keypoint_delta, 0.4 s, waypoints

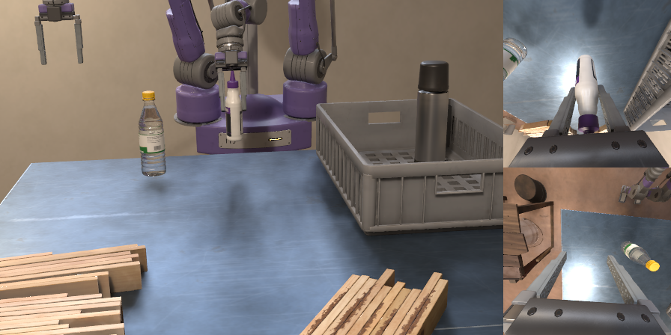R -488 257 1784, 0 100 0, 100 0 8, 80. L -56 381 1739, 4 90 -42, 100 0 8, 40. Camera 1357, -1 30 95, 100 3 0

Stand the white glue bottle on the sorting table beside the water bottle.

R500500499 L440560519495500502505500502
